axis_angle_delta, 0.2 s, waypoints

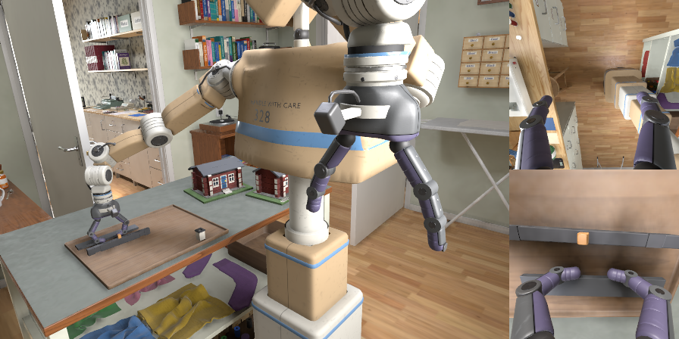R 348 -577 5, 0 0 -100, 100 -6 0, 36, tips 0 -27 130, 0 26 131. L 408 390 398, 0 0 -100, 0 -100 0, 126, tips 0 75 146, 0 -74 147. Base. Camera 750 562 575, -67 -68 -30, -70 71 -5

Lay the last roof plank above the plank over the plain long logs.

right position: 0.1 -0.1 0.2; rotation: -0.98 0.12 -0.15 0.1; gripper: 3.6; thumb: 0.0 0.0 0.0; index: 0.0 0.1 0.0
left position: 0.0 0.0 0.0
base: 0.0 0.0 0.0
